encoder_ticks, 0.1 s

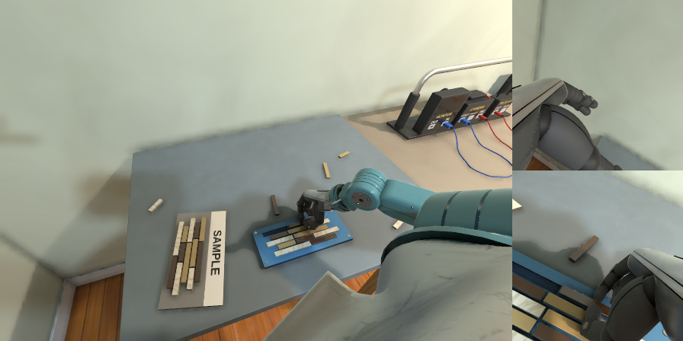R joints -42 48 22 124 46 -51 47, 298 -390 870, -2 39 -92, 90 -40 -18, 2, tips 18 34 106, 19 56 108, 6 44 66. L joints 97 28 -27 108 68 -103 107, 460 95 1454, 22 -83 -50, -94 -32 11, 96, tips 15 12 123, 21 -106 124, 4 -106 125. Torso joints 370. Base. Head -41 44. Camera 109 -53 1430, 54 -47 -70, -65 -76 0
1575,2600,2303,3464,2569,1471,2579,2,18,34,106,19,56,108,6,44,66,3155,2364,1737,3279,2821,877,3266,96,15,12,123,21,-106,124,4,-106,125,370,0,0,2048,1584,2553

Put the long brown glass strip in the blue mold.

1581,2600,2298,3461,2566,1472,2581,0,18,35,105,19,55,107,6,44,66,3155,2364,1736,3277,2820,878,3265,96,15,12,123,21,-106,124,4,-106,125,370,0,0,2048,1585,2553
